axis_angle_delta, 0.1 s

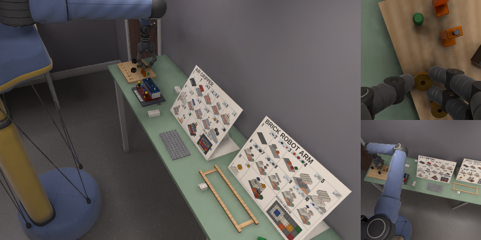R 822 8 41, 0 0 -100, -80 60 0, 18, tips 0 -21 177, 15 20 178, -15 19 179. Base. Camera -207 -1364 1004, 54 54 -65, 73 -69 4

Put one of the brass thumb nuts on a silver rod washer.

position: 0.0 0.0 -0.1; gripper: 0.1; thumb: 0.0 1.1 -0.5; index: 0.0 -0.8 -0.3; middle: 0.0 -0.8 -0.3
base: 0.0 0.0 0.0
